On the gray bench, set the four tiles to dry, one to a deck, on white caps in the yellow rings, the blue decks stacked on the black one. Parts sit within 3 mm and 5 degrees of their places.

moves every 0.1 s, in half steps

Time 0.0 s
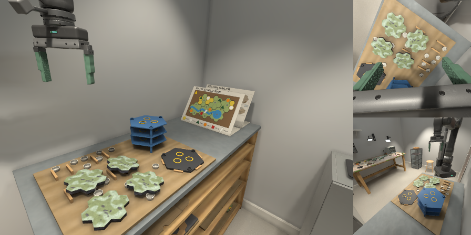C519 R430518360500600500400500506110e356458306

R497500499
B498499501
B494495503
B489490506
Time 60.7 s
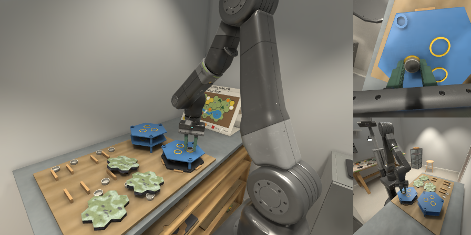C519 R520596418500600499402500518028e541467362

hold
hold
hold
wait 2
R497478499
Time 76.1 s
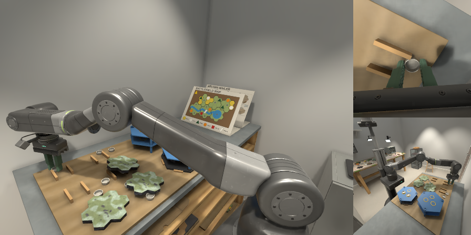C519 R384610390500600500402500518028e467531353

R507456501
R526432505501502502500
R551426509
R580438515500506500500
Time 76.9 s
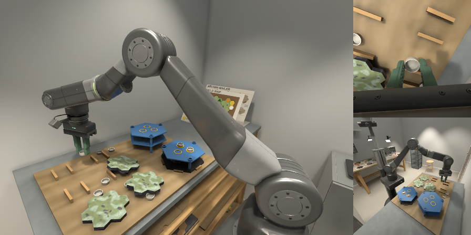C519 R411593395499600500403499526028e487498354

R610494522499510498500
R610494522499510498500
R610494520500510500500
R610492520500510500500
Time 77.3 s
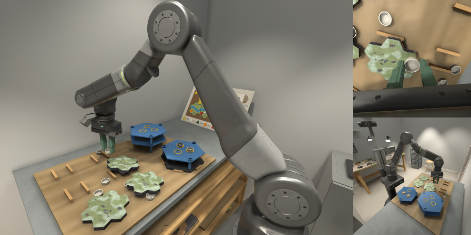C519 R438592400499600500406499535028e501484355

R608492521499512498500
R609494523499512498500
R609494523502510499500
R608494521502510499500
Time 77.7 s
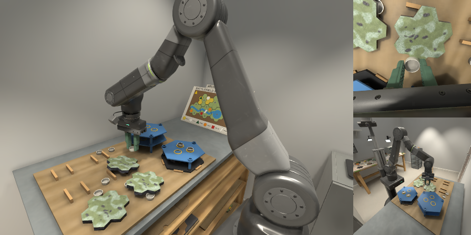C519 R459591405499600500409500541028e514475356

R608494521499512498500
R608494521499512498500
R608494521500510500500
R608494521500510500500
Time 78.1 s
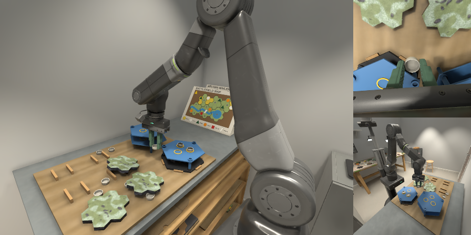C519 R485590410499600500413500550028e527469356

R608496521500510500500
R603502519502506499500
R593510516501504497500
R558520511
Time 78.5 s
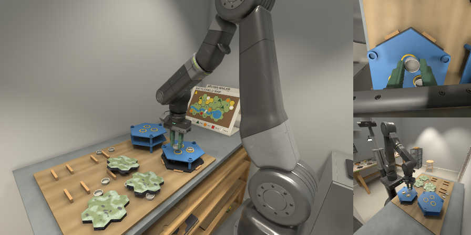C519 R506591413500600500416500554028e537466357

R521526504
R502518499
hold
R501500497
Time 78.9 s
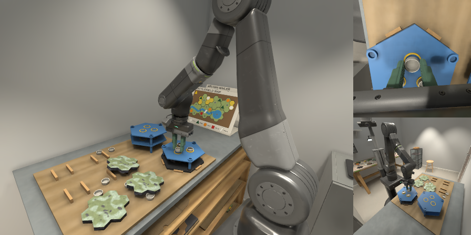C519 R507594414500600500416500554028e536467359

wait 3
R499500498
hold
R499500498
hold
hold
R501500497
R499502498
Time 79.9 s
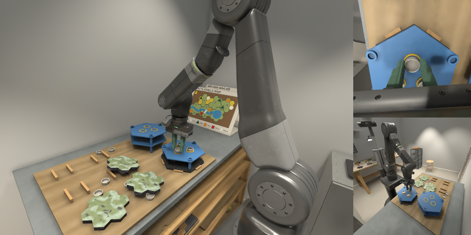C519 R507595413500600500416500554028e536467359

R499506498
R502508499500500500512
hold
hold
